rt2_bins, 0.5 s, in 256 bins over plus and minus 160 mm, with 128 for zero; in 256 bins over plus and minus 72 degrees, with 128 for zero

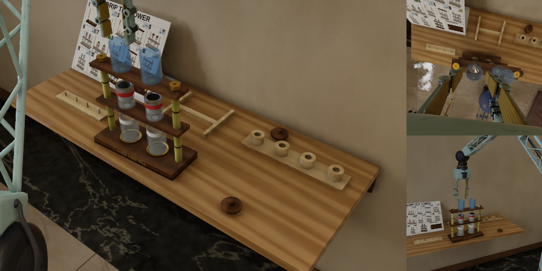R 805 271 395, 0 0 -100, -20 -98 0, 73. Base. Camera -164 -387 957, 72 30 -63, 39 -92 0

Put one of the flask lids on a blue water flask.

0 108 70 171 129 129 127 156 128 128 128
